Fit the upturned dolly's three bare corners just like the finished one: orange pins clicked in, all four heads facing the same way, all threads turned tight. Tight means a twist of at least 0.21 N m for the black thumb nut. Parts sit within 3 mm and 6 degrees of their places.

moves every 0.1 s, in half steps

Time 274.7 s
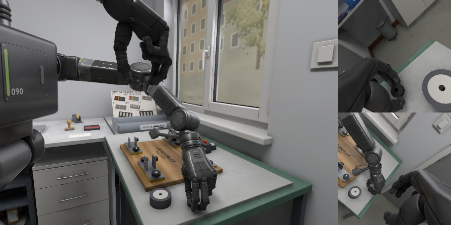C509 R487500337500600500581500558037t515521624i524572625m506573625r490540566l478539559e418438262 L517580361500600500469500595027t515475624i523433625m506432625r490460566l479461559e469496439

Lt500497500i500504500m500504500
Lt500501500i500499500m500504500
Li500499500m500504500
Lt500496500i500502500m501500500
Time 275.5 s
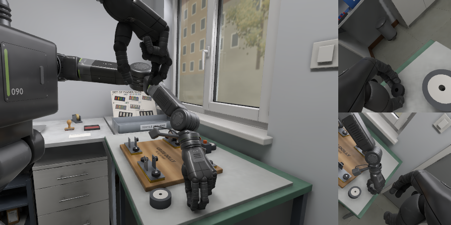C509 R487500337500600500581500558037t515521624i524572625m506573625r490540566l478539559e418438262 L517580361500600500469500595023t515473624i523435626m506436625r490460564l479460557e469496439

L498494501t501489497m500505498r500500497l501500498
L498490501i499507498r500500497l501499498
L498476501t501488497r500500497l500499498
L498456501m500505498l500500498
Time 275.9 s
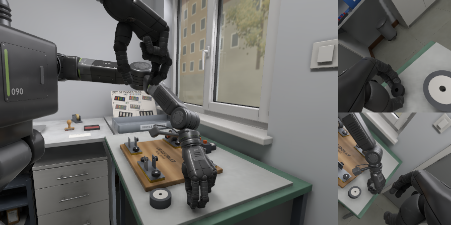C509 R487500337500600500581500558037t515521624i524572625m506573625r490540566l478539559e418438262 L517578361500600500469500595022t515472624i524435625m506436625r490460560l479460554e469494439

L498430501500506500500t501487497i499507498r500499497l500500498
L495412504500510500500i499508498l500499498e497452518
L489412515500512500500l500499498e494448529
L479426531500512500500t501486497m500506498r499499498e490454543
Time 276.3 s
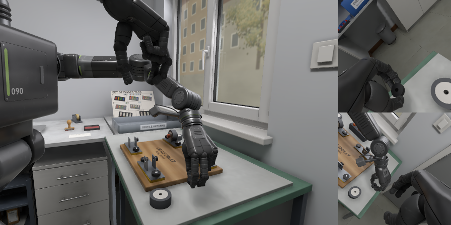C509 R487500337500600500581500558037t515521624i524572625m506573625r490540566l478539559e418438262 L516562361501600500474500597022t515472624i524435625m506436625r491459557l479459552e469485443

L462454557500512500500t501485496l500499499e484468567
L449476581500512500500t502484496i499509498r499499499e475480587
L436492600498514501500t502484495m499507497r500498499e466488601
L430496608498516501500e454494609
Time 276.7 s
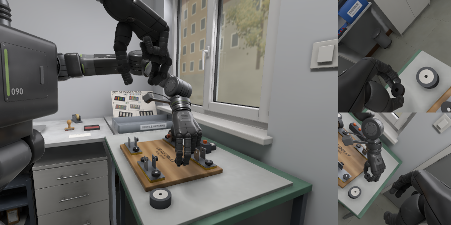C509 R487500337500600500581500558037t515521624i524572625m506573625r490540566l478539559e418438262 L507556377501600500483500599021t515472624i524435626m506436625r490458556l478458551e464479461

L426500614501518502500e445500608
L428498612501516502500e439502600
L428500612501516502500e430506597
L427500611501518502500e422512593
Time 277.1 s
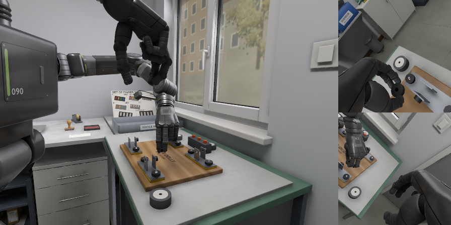C509 R487500337500600500581500558037t515521624i524572625m506573625r490540566l478539559e418438262 L492556400501600500494500600021t515472624i524435626m506436624r490457556l478458551e452479483

L428502612501518502500e416514586
Re500500500 L428500612500516503500e406516581
L428498612500516500500e400512573
Re500506500 L424504613501518502500
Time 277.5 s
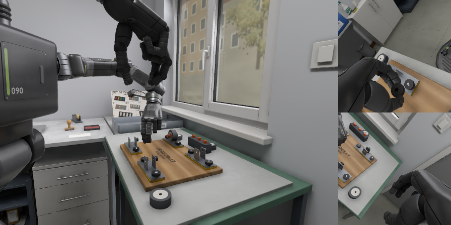C509 R486500337500600500581500558037t515521624i524572625m506573625r490540566l478539559e419438262 L477556423501600500506500600021t515472624i524435626m506436624r490457556l478458551e432482500

L429498611501518502500
L428502612500518503500
L429498611501516502500
L428500610501516502500i498510497m500507498
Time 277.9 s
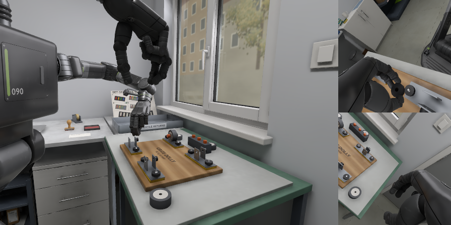C509 R486500337500600500581500558037t515521624i524572625m506573625r490540566l478539559e418438262 L463556446501600499519500598021t515472624i524435626m506436624r490457556l478458551e410487511

L434502601501516502500
L444504588501514502500
L460518566503512503500
L476534542503510503500
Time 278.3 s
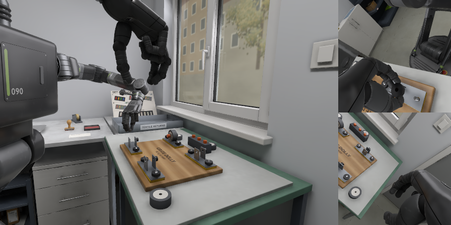C509 R486500337500600500581500558037t515521624i524572625m506573625r490540566l478539559e418438262 L451557464501600499528500596021t515472624i523435626m506437625r490457556l478458551e393490514

L490546519501508502500
L497546505501506502500
L500530500
hold
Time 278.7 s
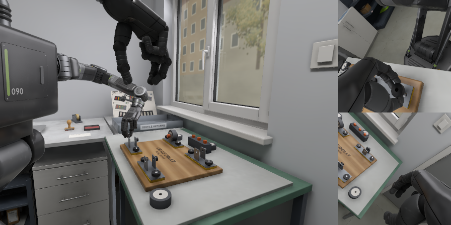C509 R486500337500600500581500558037t515521624i524572625m506573625r490540566l478539559e418438262 L450566467500600500533500595021t515472624i523435626m506437625r490457556l478458551e395490513

hold
hold
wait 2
L503498497
hold
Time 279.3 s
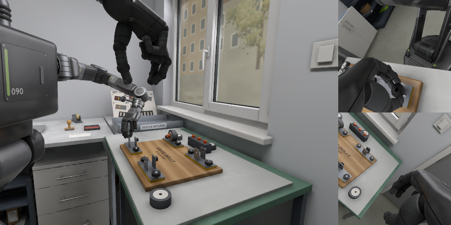C509 R486500337500600500581500558037t515521624i524572625m506573625r490540566l478539559e418438262 L450566467500600500532500595021t515472624i523435626m506437625r490457556l478458551e395490513

L503498497
hold
hold
L502506499497500500500
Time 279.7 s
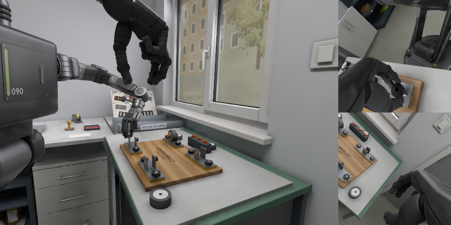C509 R486500337500600500581500558037t515521624i524572625m506573625r490540566l478539559e418438262 L451566467500600500532500595021t515472624i523435626m506437625r490457556l478458551e396490513

L503514497
L503518497498500501500
L503516497
L502520499
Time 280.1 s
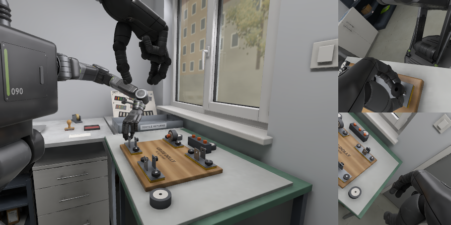C509 R486500337501600500581500558037t515521624i524572625m506573625r490540566l478539559e418438262 L451569467500600499532501595021t515472624i523435626m506437625r490457556l478458551e398490513

L500526500500506500500
L500522500500530500500
L503508500500556500500t501489498i499512497m500506498
L500500497500570500500t500494499i499510497m500503499e568492487
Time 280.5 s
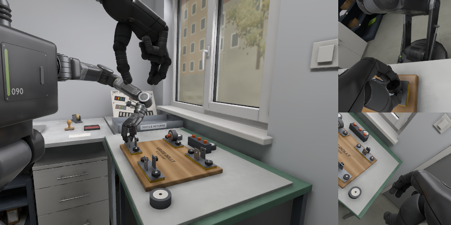C509 R486500337500600500581500558037t515521624i524572625m506573625r490540566l478539559e418438262 L451572467499600499556502583008t516463622i523439625m506443623r490457556l478458551e404491512

L500498497500568500500
L502498496501544502500t501490497i499506499m500502500
L500498497501518502500t501492498i500499501
L499496498500504500500t500494499m500500501
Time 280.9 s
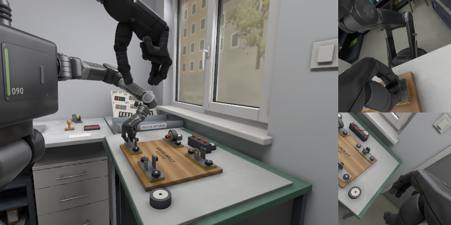C509 R487500337500600500581500558037t515521624i524572625m506573625r490540566l478539559e418438262 L451573467499600499575501566002t516462622i523444624m506445623r490457556l478458551e413490510

L497496497t499498500m500498501
Lt499502500i501499500m500497501r500500501
L499496496t499502500m500497501r500501502l501501501
L497492497t499505501i501497501m501496502r500501503l501502503
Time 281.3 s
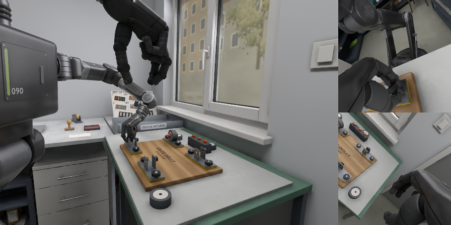C509 R486500337500600500581500558037t515521624i524572625m506573625r490540566l478539559e418438262 L451572466499600499576502565007t516464623i524443624m506442624r490457557l479459552e413490510

L499488498r500502505l501502504
L500486500i500497501r500501505l500501504
L500486500m500499500r500501504l500501504
L499486498r500501503
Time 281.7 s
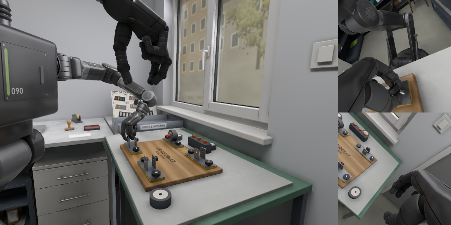C509 R486500337500600500581500558037t515521624i524572625m506573625r490540566l478539559e418438262 L451570467499600499575502566014t515468624i524440625m507439625r490459563l479461557e412489510

L500486497
L502488499
Lt500498500i500501500m500501500
Lt500497499m500501499r500499499l500500499
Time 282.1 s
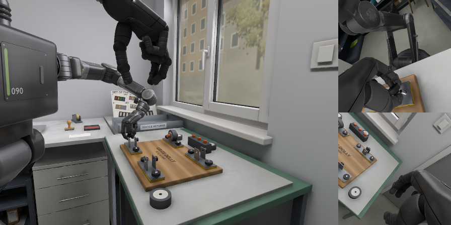C509 R486500337500600500581500558037t515521624i524572625m506573625r490540566l478539559e418438262 L451568467499600499576502566013t515467624i524440625m506439625r490460564l479461558e411489510

L499498498i500501499r500499498l500499499
Lt500499500i500502500m500502500
L502498499i500500499m499500500
L511498504t500499500m500501500l501500499
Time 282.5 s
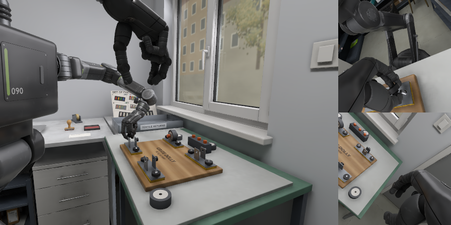C509 R486500337500600500581500558037t515521624i524572625m506573625r490540566l478539559e418438262 L451568467499600499575502566011t515466624i524441625m506440625r490459562l478460557e411489510

L521498509r500500499
L527500513498500501500
L531500515l500500499
L531500515
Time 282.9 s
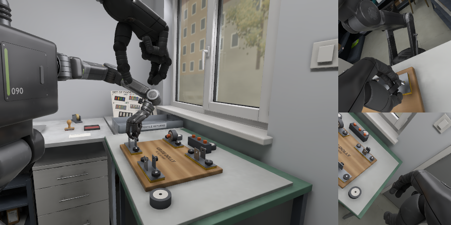C509 R486500337500600500581500558037t515521624i524572625m506573625r490540566l478539559e418438262 L457568470498600498575503566010t515465623i524440624m506441625r490459561l479460555e415489509

L532498512
L532500512498500501500
L532502512
L532504509498500501500e535498486
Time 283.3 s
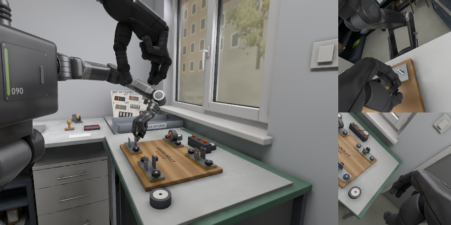C509 R486500337500600500581500558037t515521624i524572625m506573625r490540566l478539559e418438262 L464569472497600497575504566010t515465623i524440624m506441625r490459561l479460555e421490507

L532504507498500501500
L534506505498500501500
L532510504497500503500
L531510502497500503500
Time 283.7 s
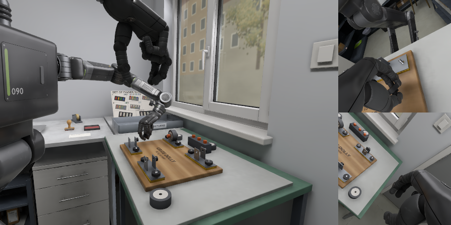C509 R486500337500600500581500558037t515521624i524572625m506573625r490540566l478539559e418438262 L471571473495600495575507566010t515465623i524440624m506441625r490459561l479460555e428490503

L530510501497500503500
L523512502
L517514501498500501500
L511512501498500501500
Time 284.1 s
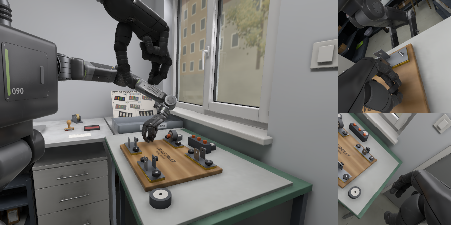C509 R487500337500600500581500558037t515521624i524572625m506573625r490540566l478539559e418438262 L476574474493600493575509565010t515465623i524440624m506441625r490459561l479460555e433493500

L510510499498500501500
L504506499
hold
hold
hold
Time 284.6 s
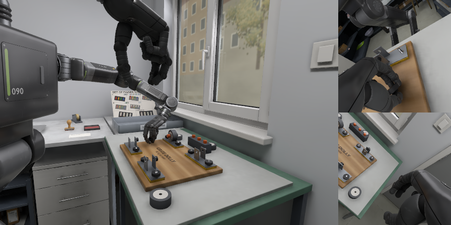C509 R486500337500600500581500558037t515521624i524572625m506573625r490540566l478539559e418438262 L477575474493599493575510565010t515465623i524440624m506441625r490459561l479460555e435494498

hold
hold
L498498501
hold
L497498500
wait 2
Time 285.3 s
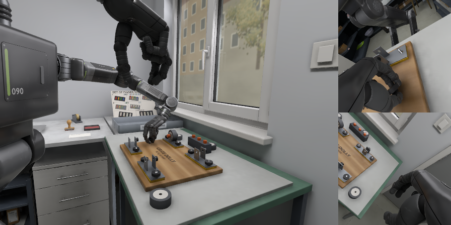C509 R487500337500600500581500558037t515521624i524572625m506573625r490540566l478539559e418438262 L476575474493600493575510565010t515465623i524440624m506441625r490459561l479460555e435494499

hold
Lt500503500i500497501m500496500r500500501l500500501
Lt500511501i500490501m500489501r500500502l500500502
Lt500516501i500486501m500485501r500501505
Lt500515501i500488500r500501503l500500502
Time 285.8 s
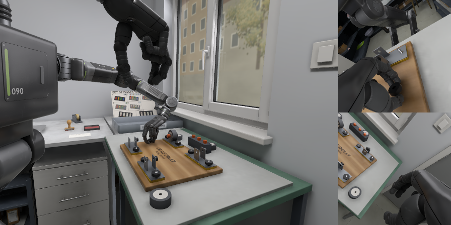C509 R486500337500600500581500558037t515521624i524572625m506573625r490540566l478539559e418438262 L476575474493599493575510565026t515472624i524431625m506431626r490459563l478460557e435494499

Lt500513501m500494500l500500502
Lt500511500r500500501
hold
Lt500508500
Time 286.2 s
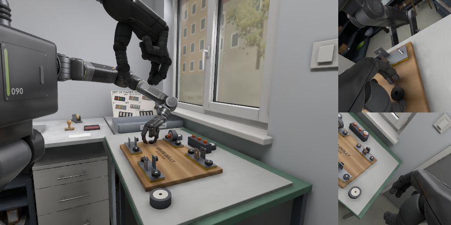C509 R486500337500600500581500558037t515521624i524572625m506573625r490540566l478539559e418438262 L476575474493600493575510565042t515482624i524425625m507425626r491460566l478460559e435494499

Ll501501501
hold
Lt499505501
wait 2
L502500499505500496500t499504501
L503500497511502491500
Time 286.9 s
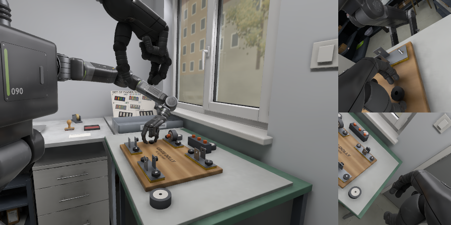C509 R486500337500600500581500558037t515521624i524572625m506573625r490540566l478539559e418438262 L476575474494600494575508566044t515484624i524425625m507425626r491460566l479461560e435493499

L503500497511502491500
L502498499508500493500t500499500
Lt500496499
L499498498
